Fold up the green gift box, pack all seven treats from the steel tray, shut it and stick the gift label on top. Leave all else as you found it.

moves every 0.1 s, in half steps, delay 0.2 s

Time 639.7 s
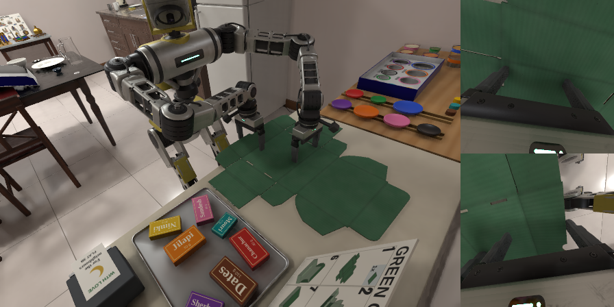C540 R507642441506600494435509576110e458580388 L556650426500600500424500435110e561576495

R528458467499504469500
R529468463501506466471
R527482465500506465500
R524496468498506465475
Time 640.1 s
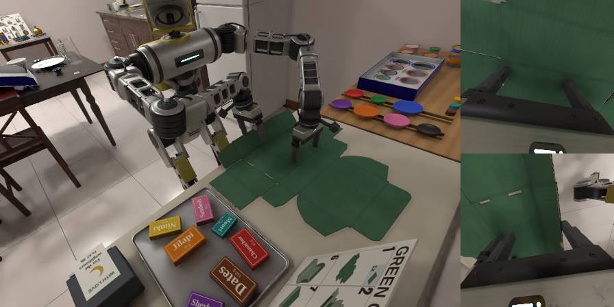C540 R511633436526596492439523576079e452576382 L556650426501600499424500435110e561576495

R521508473499508467500
R521520473500508471487
R520534476499504482500
R522540475
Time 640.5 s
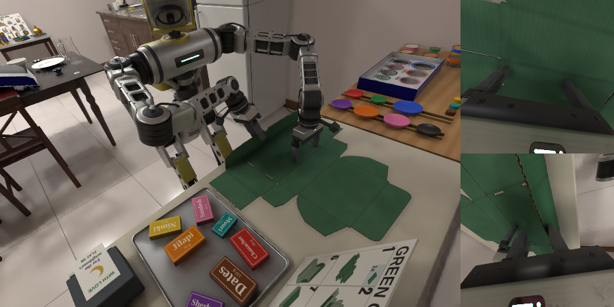C540 R515632430549587491450536579031e444580378 L556650426501600499424500435110e561576495

R522542475
R517536481
R498498501
R480464518501500504500
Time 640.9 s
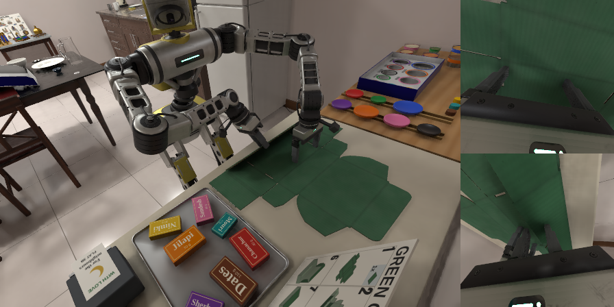C540 R519639426554584490454540579030e443583377 L556650426501600499424500435110e561576495

R453448532502498516500
R428452533506496527500
R411472523507494533500
R399488510506494536540e476472482
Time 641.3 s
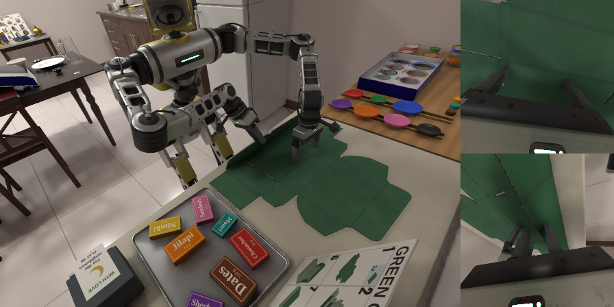C540 R511631431547588492450534579030e443578377 L556650426501600499424500435110e561576495

R395498503506494536540
R394500501508492537527
R394502499508492537500
R402502499507494533500
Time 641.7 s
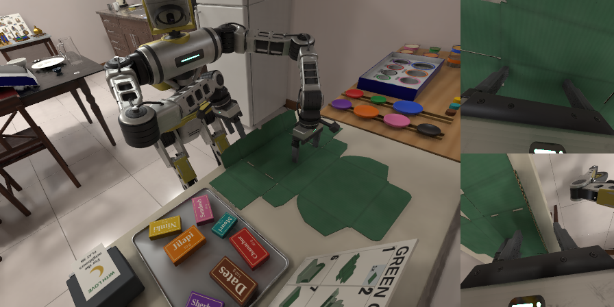C540 R489628433524597498440516578070e436574373 L556650426501600499424500435110e561576495

R440500501504496522500
R481500499
hold
hold
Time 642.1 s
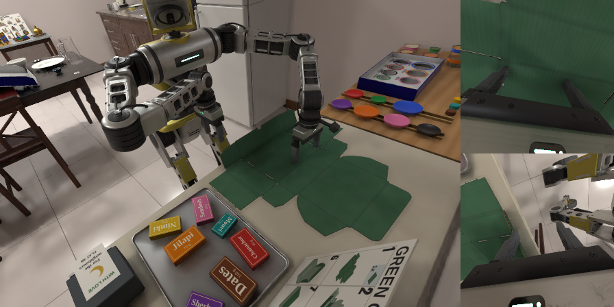C540 R472628434505600503435501576075e431573371 L556650426501600499424500435110e561576495

hold
hold
R504546486501498502500
R513582473501496502500
R537560456
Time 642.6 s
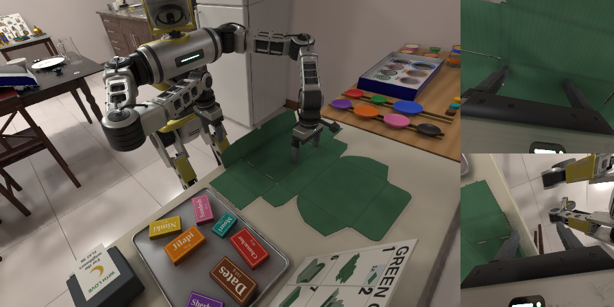C540 R473629433505600503435501576075e430576371 L556650426501600499424500435110e561576495

R561518445
R564502455
R560502479501500498500
R562502499508500491500
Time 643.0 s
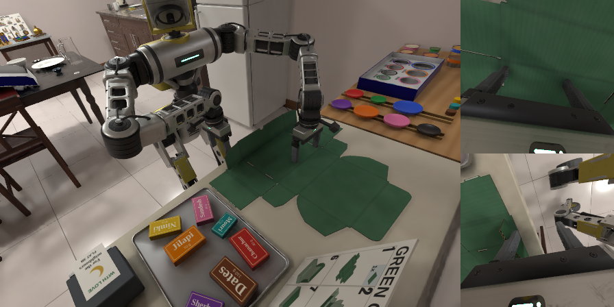C540 R481639423504600503434500575075e429578371 L556650426501600499424500435110e561576495

R564502513515498485500
R561502524517498481500e512510507
R557502532517500481500e510516507
R546500531517500481500e504520507
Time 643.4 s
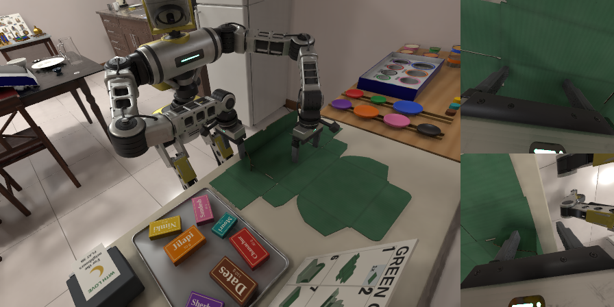C540 R494639424511599510434500575075e433580372 L556650426501600499424500435110e561576495

R536500525517500481485
R525502514517500481500
R518502503516500483475
R510502497509500489500
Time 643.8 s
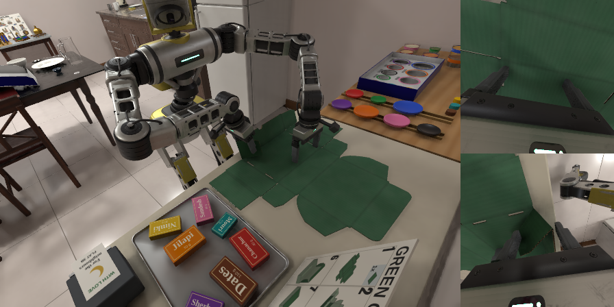C540 R503639430526594522434500575060e432585373 L556650426501600499424500435110e561576495

hold
hold
R504502499501500502490
R507502504501500502490
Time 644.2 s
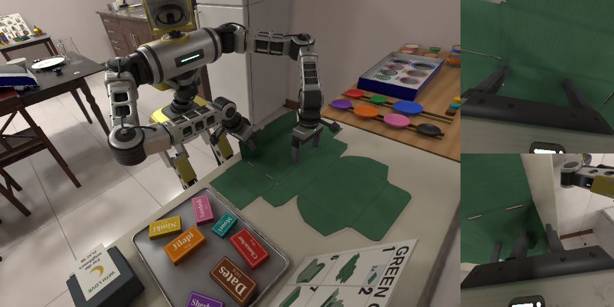C540 R505639430532591528434501575035e429586372 L556650426501600499424500435110e561576495

R515502510500500500492
R532502524500498500493
R548502536
R552502543
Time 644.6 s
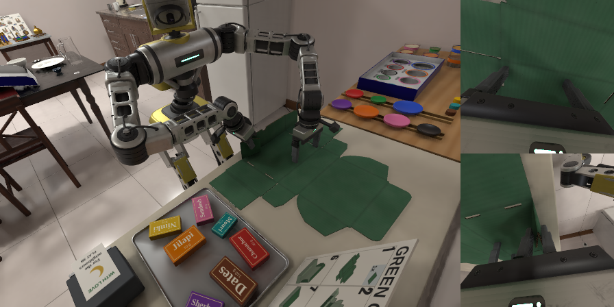C540 R507639432532591527434500575017e433587374 L556650426501600499424500435110e561576495

R545502541
R524502526
R507502510502502499482
hold
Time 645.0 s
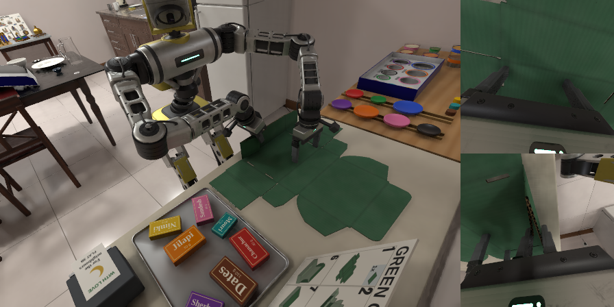C540 R516639441531591528433500575018e444588380 L556650426501600499424500435110e561576495

R501502498500500500500
R501502498
L496526507
L497486505
